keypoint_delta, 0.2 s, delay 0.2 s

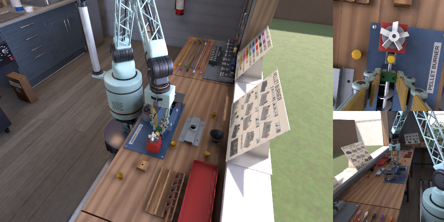R -10 730 703, 1 100 0, -95 1 32, 35. Base. Camera 823, 2 66 75, 100 -3 0

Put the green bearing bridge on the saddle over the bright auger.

R500502500524500492476500508
